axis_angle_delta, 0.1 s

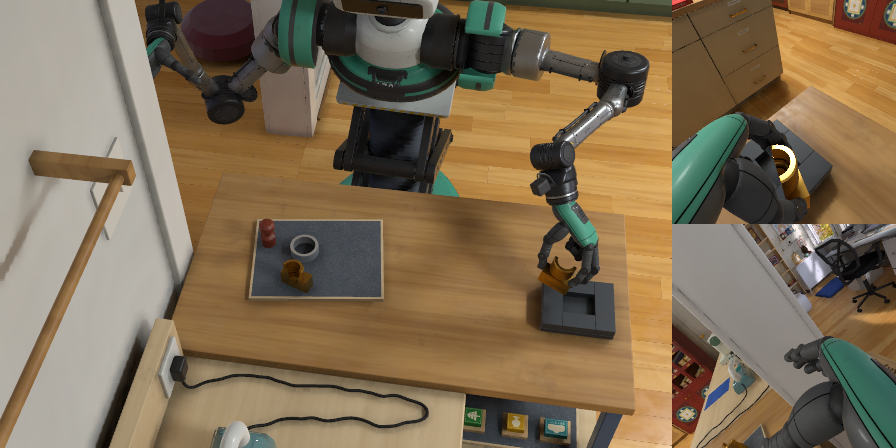R 445 -388 266, 60 76 -25, 79 -61 3, 96, tips 15 -12 123, 21 106 124, 4 106 125, -13 107 122, -28 104 102. L 613 422 104, 39 -22 -89, -36 -93 8, 51, tips 15 -14 124, 23 -77 125, 5 -82 126, -10 -42 56, -22 -42 51. Base. Camera 1692 277 1434, -63 -17 -76, -23 97 -3

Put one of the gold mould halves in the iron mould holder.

right position: 0.0 0.0 0.0
left position: 0.5 1.8 0.2; rotation: -0.04 0.03 1.00 10.5; gripper: 3.6; thumb: 0.3 -3.4 -0.9; index: -0.1 1.4 -0.3; middle: 0.0 2.1 -0.6; ring: 0.0 0.0 0.0; little: 0.1 0.0 0.0
base: 0.0 0.0 0.0
